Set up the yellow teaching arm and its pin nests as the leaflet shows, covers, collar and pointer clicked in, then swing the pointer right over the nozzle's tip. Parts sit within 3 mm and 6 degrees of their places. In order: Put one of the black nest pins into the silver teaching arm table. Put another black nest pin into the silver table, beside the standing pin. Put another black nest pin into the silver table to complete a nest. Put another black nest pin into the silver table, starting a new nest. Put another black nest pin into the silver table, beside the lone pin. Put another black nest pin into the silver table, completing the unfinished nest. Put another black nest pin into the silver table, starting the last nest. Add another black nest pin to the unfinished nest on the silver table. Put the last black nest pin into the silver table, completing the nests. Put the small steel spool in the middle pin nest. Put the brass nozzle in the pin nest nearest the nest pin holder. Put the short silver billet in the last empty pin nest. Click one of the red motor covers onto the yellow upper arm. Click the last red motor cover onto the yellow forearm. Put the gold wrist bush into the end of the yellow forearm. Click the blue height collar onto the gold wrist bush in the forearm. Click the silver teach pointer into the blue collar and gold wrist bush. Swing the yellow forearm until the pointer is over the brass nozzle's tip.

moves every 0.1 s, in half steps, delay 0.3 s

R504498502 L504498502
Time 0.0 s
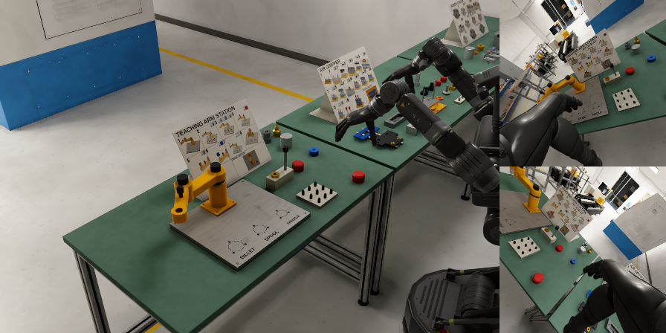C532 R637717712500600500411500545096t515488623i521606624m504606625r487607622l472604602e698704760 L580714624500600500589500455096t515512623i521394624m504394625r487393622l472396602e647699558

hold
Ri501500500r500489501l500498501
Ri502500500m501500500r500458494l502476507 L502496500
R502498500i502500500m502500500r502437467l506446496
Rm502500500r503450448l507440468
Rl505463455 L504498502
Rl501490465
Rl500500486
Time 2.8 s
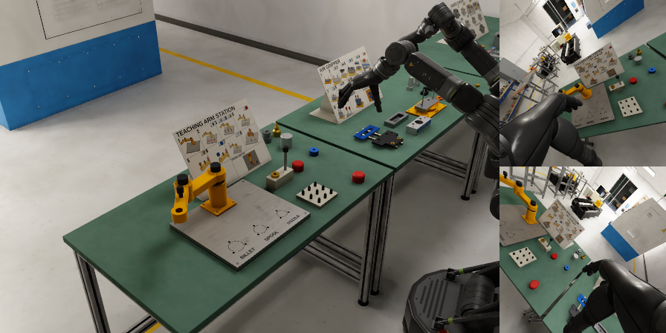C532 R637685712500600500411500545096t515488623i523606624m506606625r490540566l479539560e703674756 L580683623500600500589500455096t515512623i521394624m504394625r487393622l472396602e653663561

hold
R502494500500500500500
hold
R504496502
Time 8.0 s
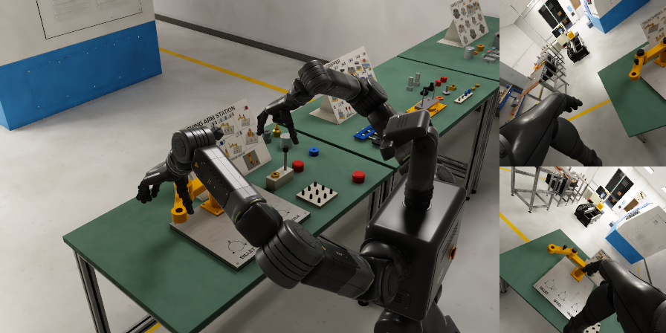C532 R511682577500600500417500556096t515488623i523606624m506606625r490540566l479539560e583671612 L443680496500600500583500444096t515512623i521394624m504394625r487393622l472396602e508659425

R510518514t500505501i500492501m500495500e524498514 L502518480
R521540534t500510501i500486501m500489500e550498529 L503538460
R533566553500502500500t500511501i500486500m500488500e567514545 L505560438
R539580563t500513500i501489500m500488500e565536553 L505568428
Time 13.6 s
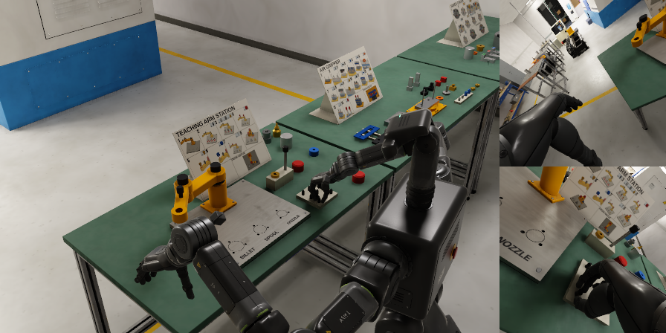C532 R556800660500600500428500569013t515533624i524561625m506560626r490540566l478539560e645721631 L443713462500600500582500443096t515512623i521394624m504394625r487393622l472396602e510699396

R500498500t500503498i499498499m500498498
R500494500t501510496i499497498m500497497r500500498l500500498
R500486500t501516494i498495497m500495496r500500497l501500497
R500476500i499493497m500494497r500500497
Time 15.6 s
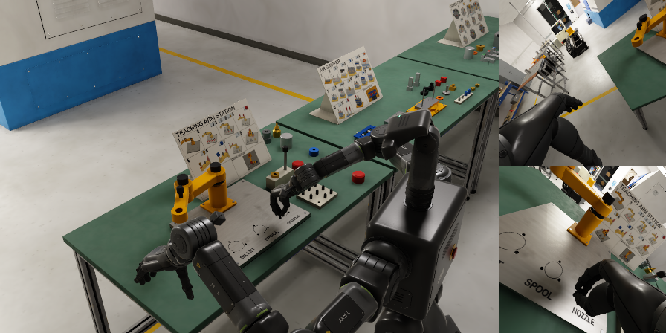C532 R513790624500600500428500569002t515538623i524557625m506553625r490542556l478542551e604723633 L443714462500600500582500443096t515512623i521394624m504394625r487393622l472396602e510699396

R409502421
R409502421
R411500423
R429500437
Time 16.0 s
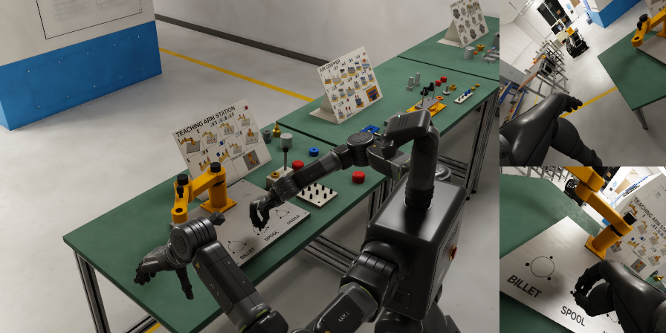C532 R494790608500600500428500569002t515538623i524557625m506553625r490542556l478542551e583726625 L442714462500600500582500443096t515512623i521394624m504394625r487393622l472396602e510699396

R447498453
R472498474
R486498488
hold
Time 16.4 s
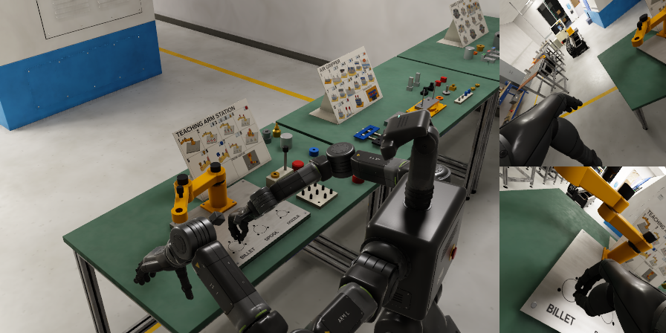C532 R477791593500600500428500569002t515538623i524557625m506553625r490542556l478542551e565728612 L442714462500600500582500443096t515512623i521394624m504394625r487393622l472396602e510698396

R502498500
hold
hold
hold
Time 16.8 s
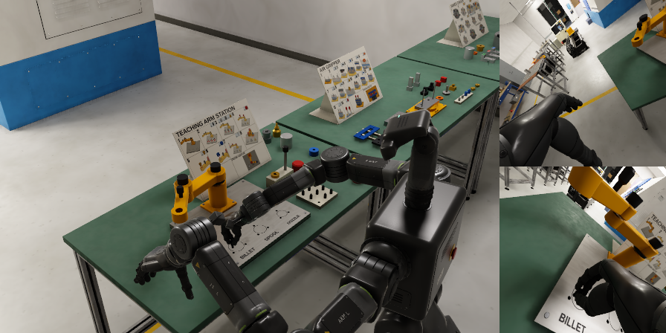C532 R472791590500600500428500569002t515538623i524557625m506553625r490542556l478542551e561728608 L442714462500600500582500443096t515512623i521394624m504394625r487393622l472396602e510698396

hold
hold
R504496502
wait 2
Rt501512496i498490496m500497498r500501500
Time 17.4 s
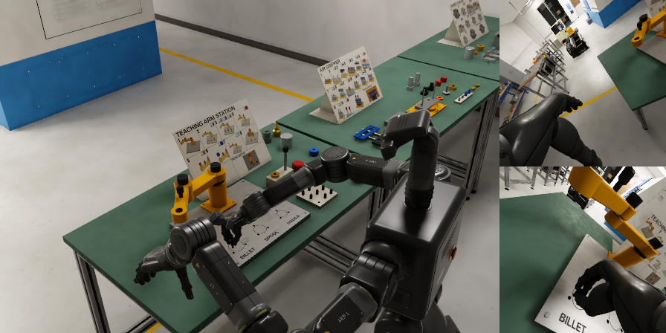C532 R472791590500600500428500569002t515538623i524557625m506553625r490542556l478542551e561728608 L442714462500600500582500443096t515512623i521394624m504394625r487393622l472396602e510698396

hold
hold
R504506500
R506512500
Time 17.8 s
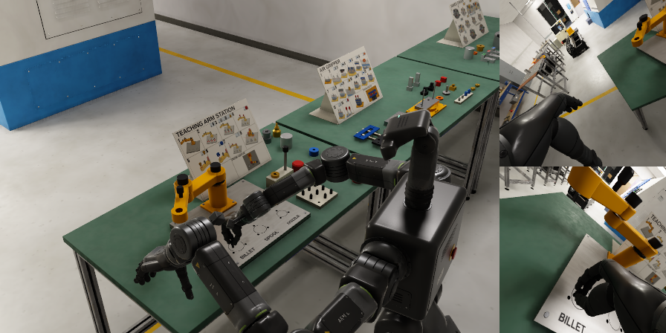C532 R473791590500600500428500569002t515538623i524557625m506553625r490543556l478542551e561728608 L442714462500600500582500443096t515512623i521394624m504394625r487393622l472396602e510698396

R506514500
R504506502
hold
hold
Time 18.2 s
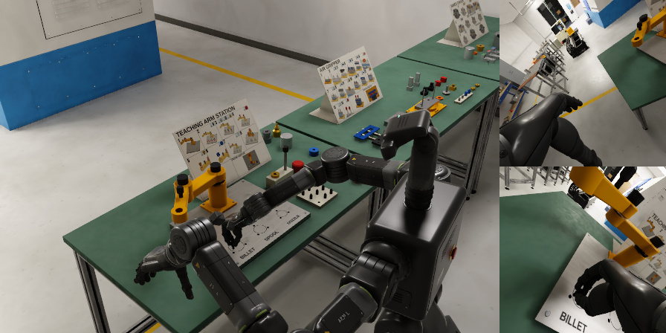C532 R473793590500600500428500569002t515538623i525556625m506553624r490543556l478542551e561729608 L442714462500600500582500443096t515512623i521394624m504394625r487393622l472396602e510698396

hold
R502500500
R502504498
R502508496
R502510498
R504510500
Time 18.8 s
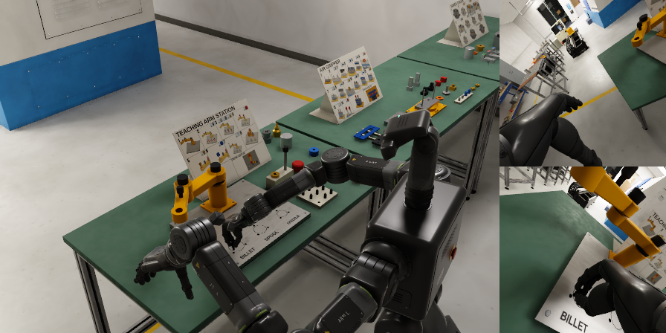C532 R473794590500600500428500569002t515538623i525556625m506553624r490543556l478542551e562729608 L442714462500600500582500443096t515512623i521394624m504394625r487393622l472396602e510698396

R504510500
R502510500
R502512500
R502512500
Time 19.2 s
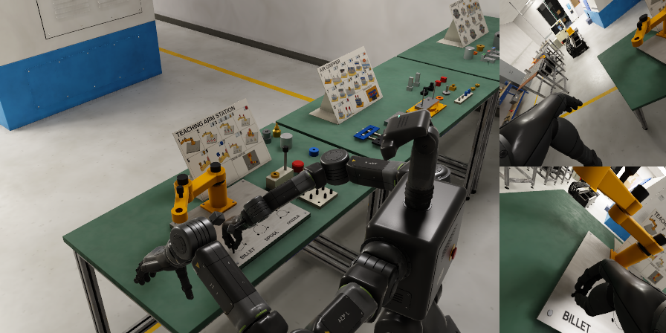C532 R473796589500600500428500569002t515538623i525556625m506553624r490543556l478542551e561730607 L442714462500600500582500443096t515512623i521394624m504394625r487393622l472396602e510698396

R504510500
R502508502
hold
Rt502511496m500498499
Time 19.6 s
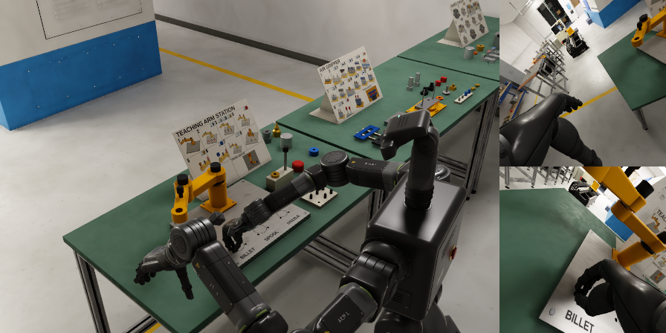C532 R473798589500600500428500569002t515538623i525556625m506553624r490543556l478542551e561732607 L442714462500600500582500443096t515512623i521394624m504394625r487393622l472396602e510698396

Rt502510497i497491497m500498500
Rt502508498i497493497m500499500
Rt501507498m500499500
R502500500t500504499i500497499
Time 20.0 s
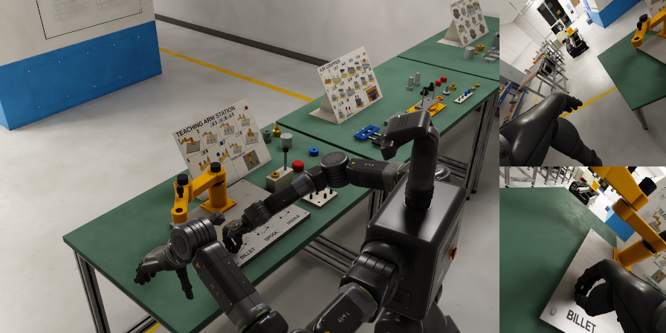C532 R473800589500600500428500569002t515538623i525556625m506553624r490543556l478542551e561732606 L442714462500600500582500443096t515512623i521394624m504394625r487393622l472396602e510698396

Rt500501500i501500500m500501500
Rt500499500i501501500
Ri500502500m500503500
R502496500t500498499i500502500m500503500
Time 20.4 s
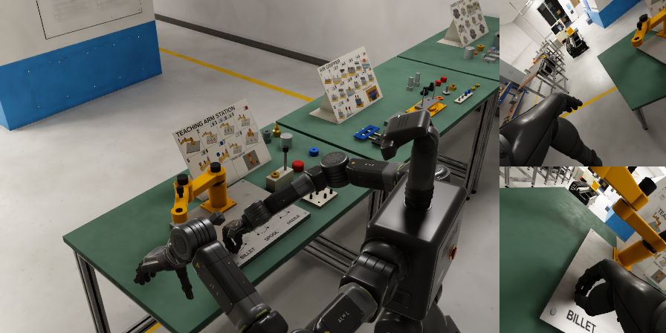C532 R473800589500600500428500569003t516537624i524557625m506553625r490543556l478542551e561732606 L442714462500600500582500443096t515512623i521394624m504394625r487393622l472396602e510698396

R502488500t500497499i500504500m500505500
R502476500t500492500i500506500m500510500r500499502l500499504
R504466502t500494501i499505500r500498506l500499503
R514464514r500499504l501498505
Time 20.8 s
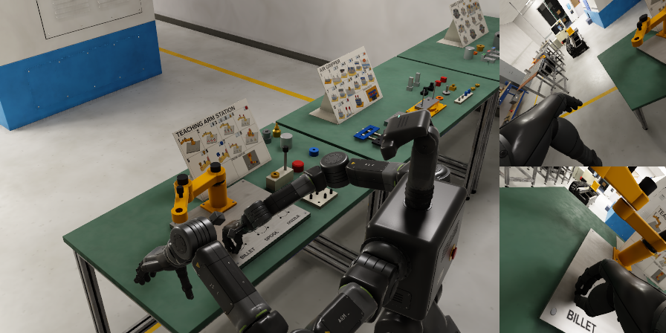C532 R473800589500600500428500569007t515535624i525559625m506556625r490543556l478542551e561732606 L442714462500600500582500443096t515512623i521394624m504394625r487393622l472396602e510698396

R528468530l500500503
R553478553r500500502l500500503
R571486571l500500503
R585492587r500500502l500500502
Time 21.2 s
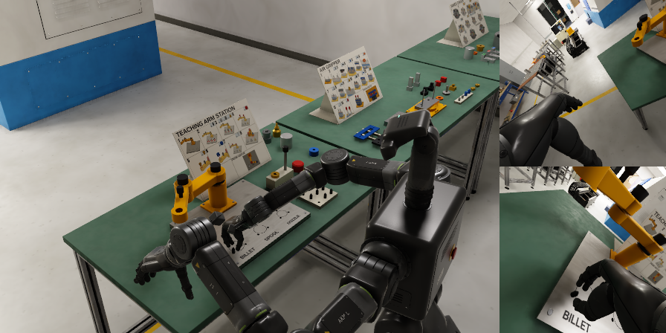C532 R474795590500600500428500569021t515529624i524565625m506565625r490541561l478540554e562730608 L442714462500600500582500443096t515512623i521394624m504394625r487393622l472396602e510698396

R587496589r500500502
R587498589500500498500r500500502l501500501
R589500589r500500502
R587500587
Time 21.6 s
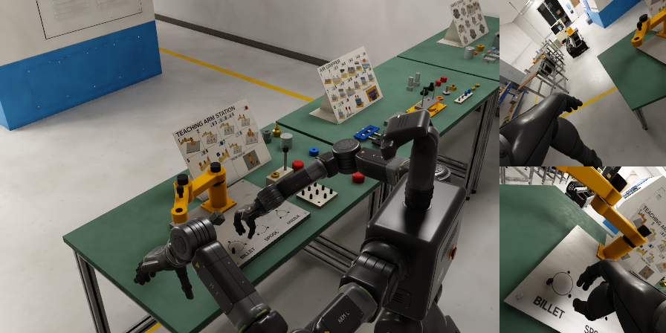C532 R486792602499600500428499569022t515529624i524565625m506566625r490541563l478540558e575727620 L442714462500600500582500443096t515512623i521394624m504394625r487393622l472396602e510698396

R587500589r500499501l500499501
R587498589r500499501
R587498589
R587500589
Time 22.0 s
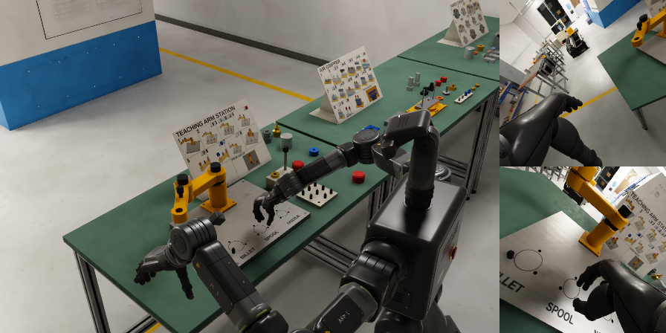C532 R503792620500600500428500569022t515529624i524565625m506566625r490541565l479540559e594725630 L442714462500600500582500443096t515512623i521394624m504394625r487393622l472396602e510699396

R587500589
R587500589
R587500591
R587502589
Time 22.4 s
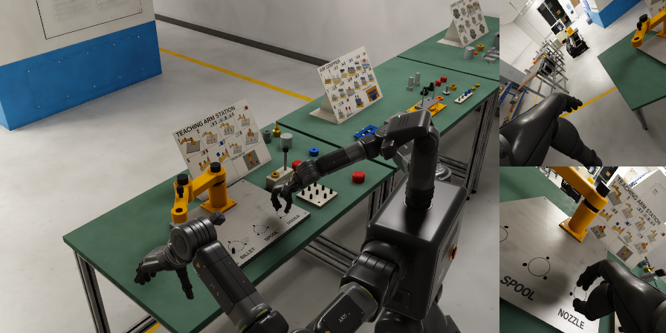C532 R520792637500600500428500569022t515529624i524565625m506566625r490540566l479539560e613722634 L443713462500600500582500443096t515512623i521394624m504394625r487393622l472396602e510699396

R585504587
R573510575
R557516557
R533524533
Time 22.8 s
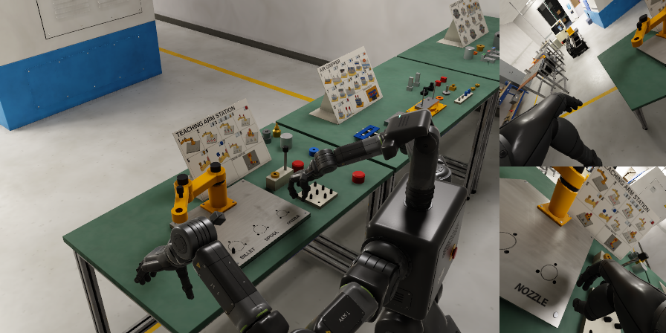C532 R537792655500600500428500569022t515529624i524565625m506566625r490540566l479539560e631720634 L443713462500600500582500443096t515512623i521394624m504394625r487393622l472396602e510699396

R514530516
R502528502
R498522500
R498512500
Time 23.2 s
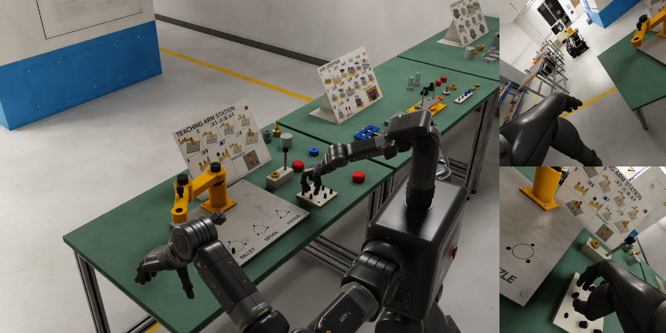C532 R549795666500600500428500569022t515529624i524565625m506566625r490540566l479539560e639720633 L443713462500600500582500443096t515512623i521394624m504394625r487393622l472396602e510699396

hold
hold
hold
hold
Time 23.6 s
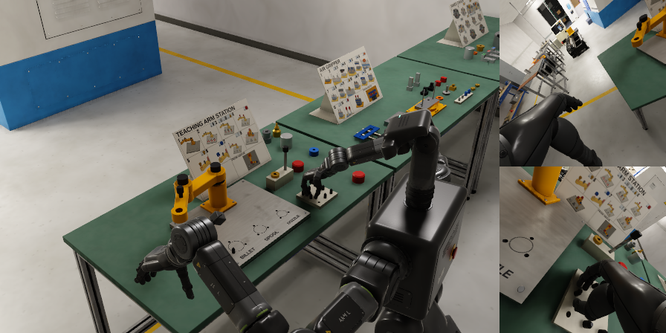C532 R549800667500600500428500569022t515529624i524565625m506566625r490540566l479539560e638722633 L443713462500600500582500443096t515512623i521394624m504394625r487393622l472396602e510699396

hold
hold
R498500500
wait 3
R500500500t500504500i500497500m500497500
R500502500t500505500i500495500m500496500
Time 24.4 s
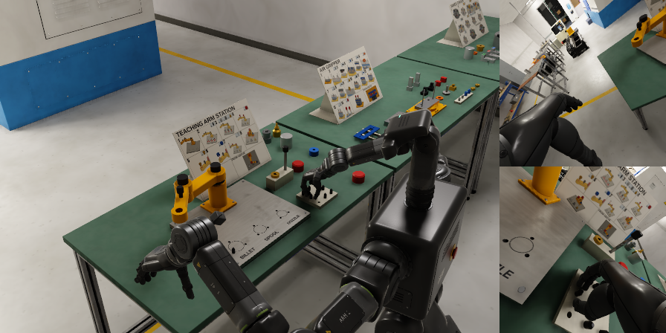C532 R549800667500600500428500569022t515529624i524565625m506566625r490540566l479539560e637722633 L443713462500600500582500443096t515512623i521394624m504394625r487393622l472396602e510699396

Rt500505500m500496500
Rt500505500i500495500m500496500
Rt500504500i500495500m500496500
Rt500504500i500495500m500496500
Rt499505500i500495500m500496500
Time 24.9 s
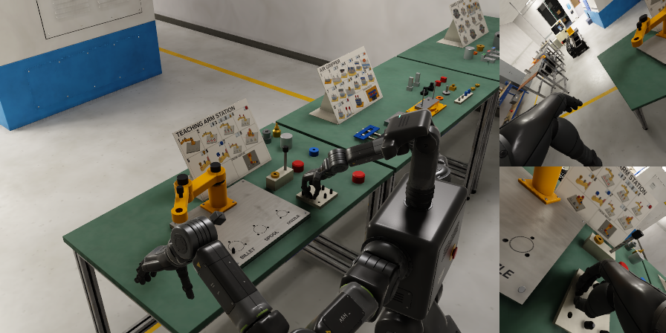C532 R549801667500600500428500569012t515534624i524561625m506561625r490540566l479539560e637722633 L443713462500600500582500443096t515512623i521394624m504394625r487393622l472396602e510699396

Rt499500500i500499500m500496500
R500494500t500506498i499497499m500498499l500500499
R502486500t501512495i498495497m500496497r500500497l501500497
R500476500i499495498
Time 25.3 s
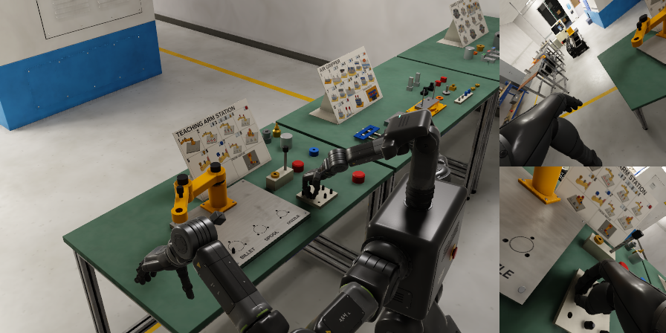C532 R549801667500600500428500569005t515537625i524556626m506558625r490540566l479539560e637722633 L443713462500600500582500443096t515512623i521394624m504394625r487393622l472396602e510699396

R498468498r500500497l501501497
R488460490r500500497l501500497
R476452480m499495498r500500497l500500498e490480504
R447460459m499494498r500500497l500500498e470490506
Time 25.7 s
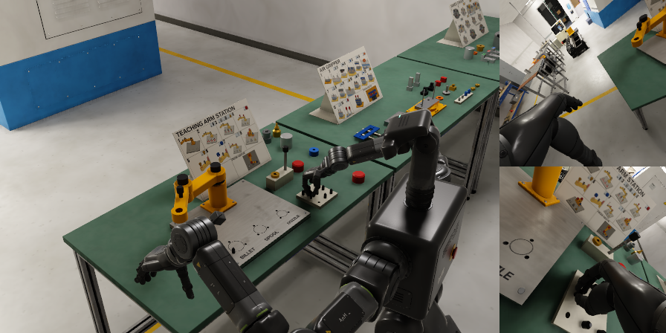C532 R549798667500600500428500569003t515538624i524556625m507558625r490540563l479539557e638721633 L443713462500600500582500443096t515512623i521394624m504394625r487393622l472396602e510699396

R425474443500498500500e446500509
R411492429t502510497i498495498r500501497l500501498e426506509
R407502427500496500500m500494497l500501498
R407504427l500501498
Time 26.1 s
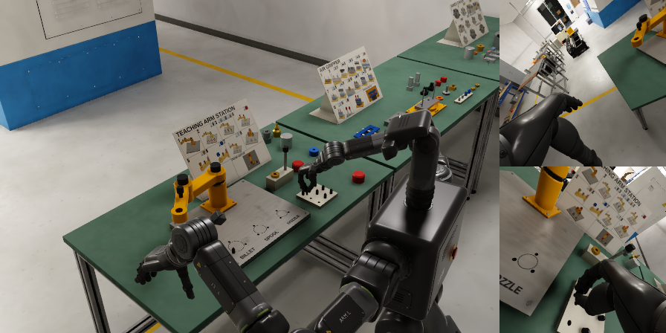C532 R542790661500600500428500569003t515539624i524555625m506558625r490540560l479540554e636719634 L443713462500600500582500443096t515512623i521394624m504394625r487393622l472396602e510699396

R407504427500496500500r499501499
R411504429
R411506429500496500500
R411504429500496502500t501511496i499494498r500501499l500501499
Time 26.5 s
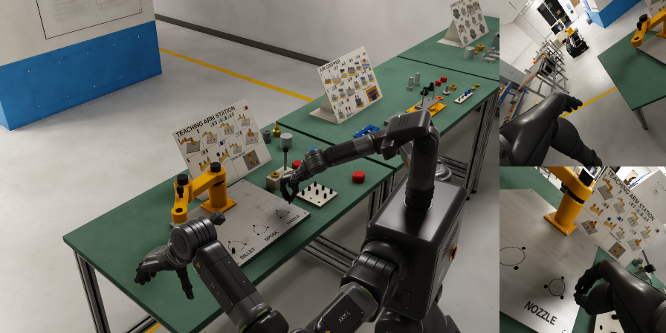C532 R523790647500600500426500568003t516539624i523555625m506557625r490541557l479541552e621720635 L443713462500600500582500443096t515512623i521394624m504394625r487393622l472396602e510699396

R411504427500496502500t501512496
R411504429i499493498r500501499
R409504427500496500500m500494497
R409504427m500493497
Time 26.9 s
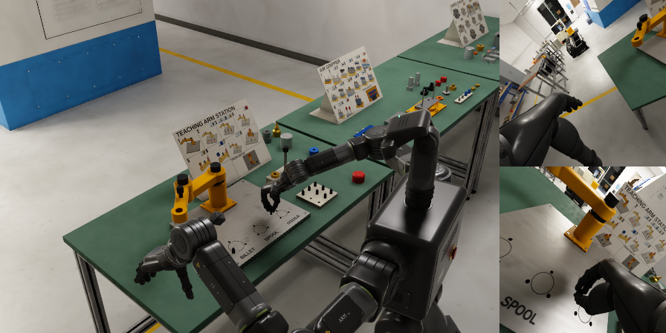C532 R505791633500600500425500566003t516539624i523555625m506557625r490542556l478541551e602723633 L442713462500600500582500443096t515512623i521394624m504394625r487393622l472396602e510699396

R411504427500496500500t500513495r500501500
R411504429
R417502433500498502500i498493497
R431502443
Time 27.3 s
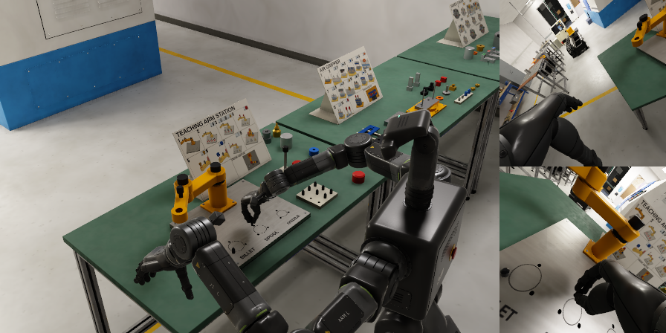C532 R487793619501600500423501564002t516539624i524555625m506557625r490543556l478542551e583726625 L442714462500600500582500443096t515512623i521394624m504394625r487393622l472396602e510699396

R449500459
R472500476
R488498488
hold
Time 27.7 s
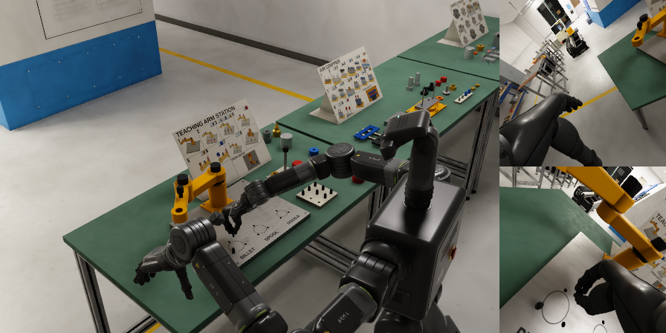C532 R471794606501600500422501563002t515539624i524554625m506557625r490543556l478542551e567728613 L442714462500600500582500443096t515512623i521394624m504394625r487393622l472396602e510699396

hold
hold
hold
hold
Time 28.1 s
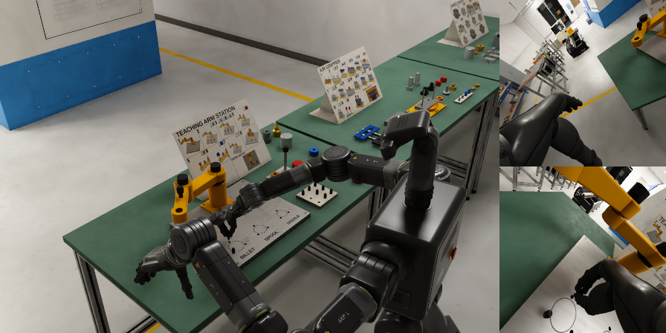C532 R468794604500600500422500563002t515539624i524554625m506557625r490543556l478542551e563729609 L442713462500600500582500443096t515512623i521394624m504394625r487393622l472396602e510698396

hold
R504496502
hold
R504496502
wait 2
R504500500
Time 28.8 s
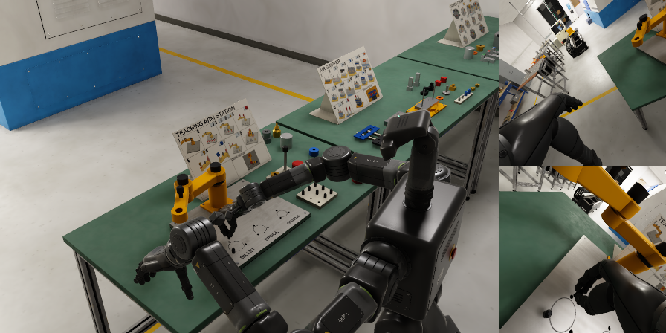C532 R468794604500600500422500563002t515539624i524554625m506557625r490543556l478542551e563728610 L442714462500600500582500443096t515512623i521394624m504394625r487393622l472396602e510698396

R504504498
R504508496
R502510496
R502510498
R502510500
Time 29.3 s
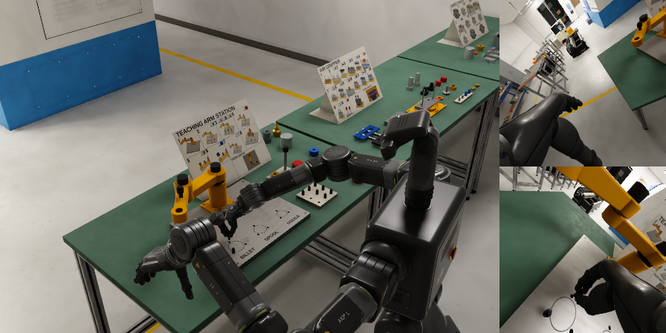C532 R469794604500600500422500563002t515539624i524554625m506557625r490543556l478542551e563729610 L442714462500600500582500443096t515512623i521394624m504394625r487393622l472396602e510698396

R504510502
R504510502
R502512500
R502512500
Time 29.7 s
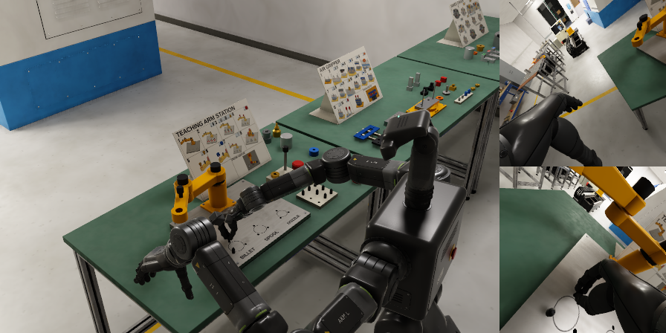C532 R469797603500600500422500563002t515539624i524554625m506557625r490543556l478542551e563730609 L442714462500600500582500443096t515512623i521394624m504394625r487393622l472396602e510698396

R502510500
hold
hold
hold
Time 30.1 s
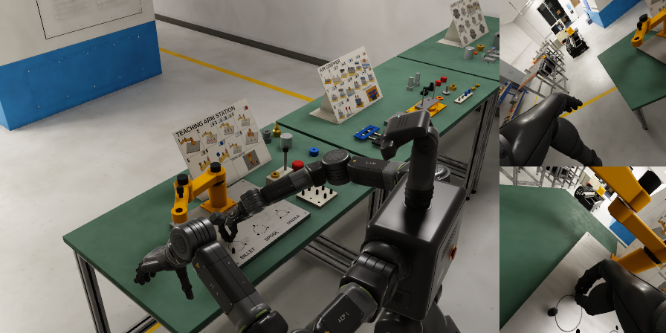C532 R469799603500600500422500563002t515539624i524554625m506557625r490543556l478542551e563731608 L442714462500600500582500443096t515512623i521394624m504394625r487393622l472396602e510698396

R502500502t501509497i499496498m500495497
Rt500502500i500499500m500499500
Rt500499500i500501500m500501500
Rt500499500i500502500m500502500
R502494502t500499499i500502500m500503500
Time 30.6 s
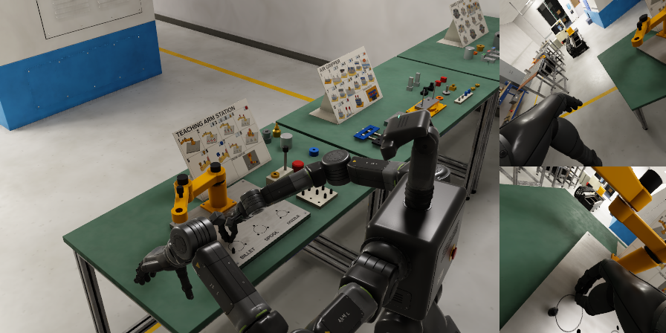C532 R469800603500600500422500563003t515538624i524554625m506557624r490543556l478542551e563732608 L442714462500600500582500443096t515512623i521394624m504394625r487393622l472396602e510698396

R502486500t500498499i500503500m500503500
R502472500t500493500i500509500m500507500r500499502l500499501
R506464502t500493500m500505500r500500504l501497503
R518464514r500499504l500499504
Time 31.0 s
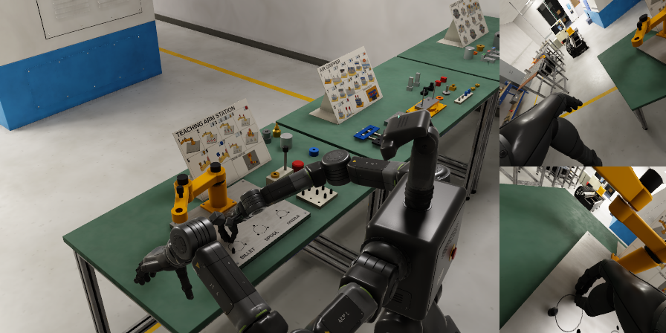C532 R469800603500600500422500563008t515536624i524557625m506560625r490543556l478542551e563732608 L442714462500600500582500443096t515512623i521394624m504394625r487393622l472396602e510698396

R532470529t500498500r500497504l500499503
R555480553r500497504l501499505
R573488571500502500500r500499505
R585496581l501500504
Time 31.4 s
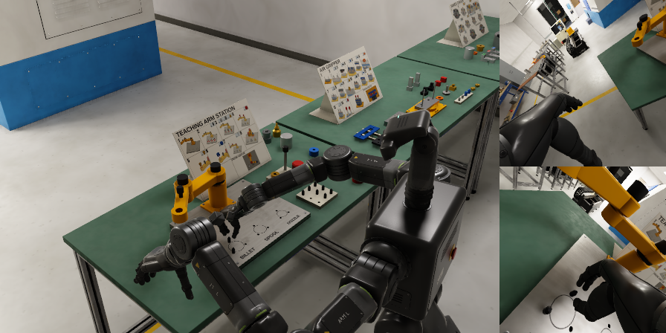C532 R470794605500600500423500563021t515529624i524565625m506565625r490542560l478540554e564729611 L442714462500600500582500443096t515512623i521394624m504394625r487393622l472396602e510698396

R585496581500502500500r500500502
R585498581500502500500r500500501
R585498581500504500500
R585500581
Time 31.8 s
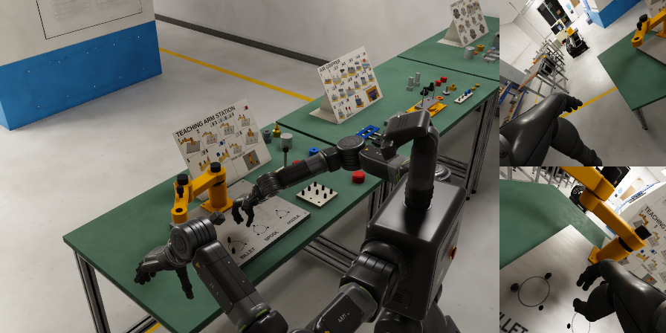C532 R484792618500600500423500564022t515528624i524565625m506565625r490540565l479539559e577726621 L442713463500600500582500443096t515512623i521394624m504394625r487393622l472396602e510698396

R585500583500504498500
R585500583
R585500581498504500500
R585500581498504500500
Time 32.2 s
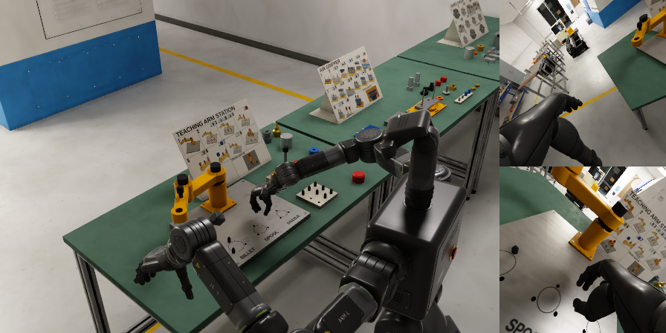C532 R501792634500600501424499565022t515528624i524565625m506565625r490540566l479539560e594725630 L442714462500600500582500443096t515512623i521394624m504394625r487393622l472396602e510699396

R585498581500504500500
R583498579500504500500
R585500581
R585502581e564486501
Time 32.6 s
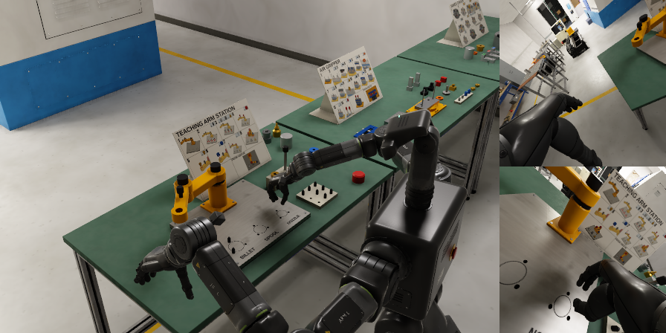C532 R517792650500600500426500567022t515528624i524565625m506565625r490540566l479539560e610723634 L442714462500600500582500443096t515512623i521394624m504394625r487393622l472396602e510699396

R581506577500502500500
R565512563
R547520545500502500500
R522526524
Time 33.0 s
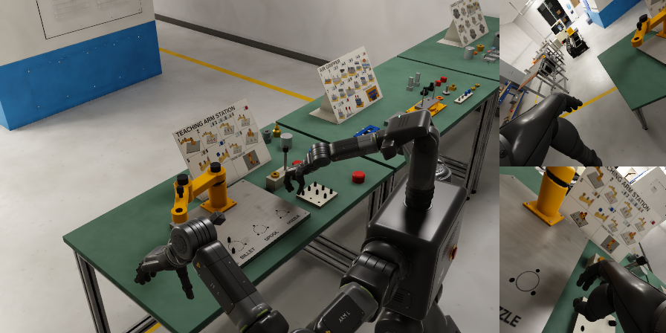C532 R534792666500600500427500569022t515528624i524565625m506565625r490540566l479539560e625721635 L443713462500600500582500443096t515512623i521394624m504394625r487393622l472396602e510699396

R508530508
R500526500
R500518500
R500508500
